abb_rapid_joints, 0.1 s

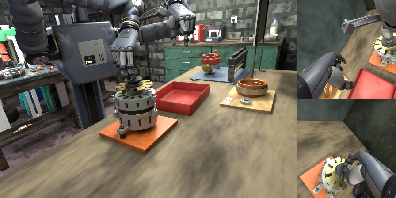R joints 126 7 -112 94 98 -98 131, 512 -38 206, 0 0 -100, 57 -82 0, 27, tips 15 26 124, 24 68 125, 7 68 126, -10 41 66, -21 39 60. L joints 97 50 -64 113 79 -92 46, 511 179 274, 0 0 -100, -97 25 0, 45, tips 15 -6 125, 15 -87 125, 6 -44 74, -10 -40 66, -21 -39 60. Torso joints 609. Camera 1002 -344 345, -75 55 -37, 62 78 -9
T_ROB_R: MoveAbsJ [125.8,6.9,-112.3,93.7,97.8,-98.2,131.3], vmax, fine, tool0;
T_ROB_R: g_MoveTo 27.3;
T_ROB_R: Set_thumb [15.0,25.7,124.5];
T_ROB_R: Set_index [23.7,67.7,125.1];
T_ROB_R: Set_middle [6.6,68.3,125.6];
T_ROB_R: Set_ring [-9.6,40.7,65.6];
T_ROB_R: Set_little [-21.4,38.7,59.9];
T_ROB_L: MoveAbsJ [96.6,50.1,-63.7,112.6,78.8,-92.2,45.7], vmax, fine, tool0;
T_ROB_L: g_MoveTo 44.5;
T_ROB_L: Set_thumb [15.0,-6.0,124.6];
T_ROB_L: Set_index [15.1,-87.5,125.2];
T_ROB_L: Set_middle [6.3,-43.6,73.8];
T_ROB_L: Set_ring [-9.8,-40.0,66.4];
T_ROB_L: Set_little [-21.3,-39.0,59.7];
Set_torso [609.4];

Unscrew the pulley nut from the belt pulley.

T_ROB_R: MoveAbsJ [125.8,7.0,-112.3,93.7,97.8,-98.2,131.2], vmax, fine, tool0;
T_ROB_R: g_MoveTo 25.5;
T_ROB_R: Set_thumb [15.1,27.8,124.5];
T_ROB_R: Set_index [23.7,66.8,125.1];
T_ROB_R: Set_middle [6.6,66.3,125.6];
T_ROB_R: Set_little [-21.3,38.6,60.0];
T_ROB_L: Set_thumb [15.0,-6.3,124.6];
T_ROB_L: Set_index [15.2,-87.5,125.1];
T_ROB_L: Set_middle [6.3,-43.6,73.9];
T_ROB_L: Set_ring [-9.9,-40.6,66.2];
T_ROB_L: Set_little [-20.7,-38.8,59.7];
